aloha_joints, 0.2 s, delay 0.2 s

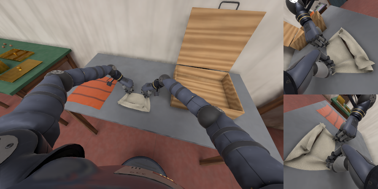R joints 60 -2 -72 44 85 -54 -52, 586 108 817, 1 1 -100, 11 99 1, 0, tips 15 37 125, 25 49 125, 6 52 126, -10 40 66, -21 39 59. L joints 71 40 -98 56 131 -56 -89, 589 249 816, 0 -1 -100, -9 100 -1, 0, tips 15 -38 125, 23 -53 126, 7 -52 126, -10 -40 66, -22 -39 60. Torso joints 735. Base. Head 15 52. Camera 122 19 1439, 60 16 -79, 26 -97 0
[1.235, 0.692, -1.719, 0.973, 2.291, -0.984, -1.552, 0.00, 0.015, -0.038, 0.125, 0.023, -0.053, 0.126, 0.007, -0.052, 0.126, -0.010, -0.040, 0.066, -0.022, -0.039, 0.060, 1.042, -0.028, -1.257, 0.767, 1.483, -0.935, -0.910, 0.00, 0.015, 0.037, 0.125, 0.025, 0.049, 0.125, 0.006, 0.052, 0.126, -0.010, 0.040, 0.066, -0.021, 0.039, 0.059, 0.735, 0.000, 0.000, 0.000, 0.260, 0.907]

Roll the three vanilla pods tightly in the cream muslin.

[1.278, 0.756, -1.724, 1.090, 2.259, -0.974, -1.482, 0.00, 0.015, -0.045, 0.123, 0.023, -0.047, 0.125, 0.006, -0.046, 0.125, -0.010, -0.040, 0.066, -0.021, -0.039, 0.059, 1.058, 0.031, -1.275, 0.909, 1.456, -0.954, -0.799, 0.00, 0.016, 0.051, 0.121, 0.022, 0.044, 0.124, 0.006, 0.044, 0.123, -0.010, 0.040, 0.064, -0.020, 0.039, 0.059, 0.734, 0.000, 0.000, 0.000, 0.259, 0.905]
